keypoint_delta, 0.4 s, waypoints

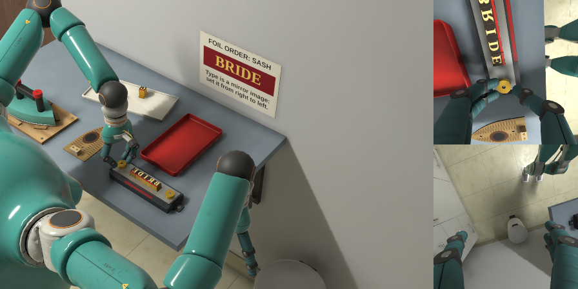R 57 987 734, 0 100 0, -60 0 80, 126, tips 0 -75 146, 12 74 147, -12 74 147. L -240 1147 1147, -1 100 -1, -77 -1 -64, 21, tips 0 20 145, 12 -19 147, -12 -19 147. Base. Camera 1207, 2 68 73, 100 -3 0

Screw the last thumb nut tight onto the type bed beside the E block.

R500500500 L500500500536501481466501520t500500501i500500500m500500500 B500500500
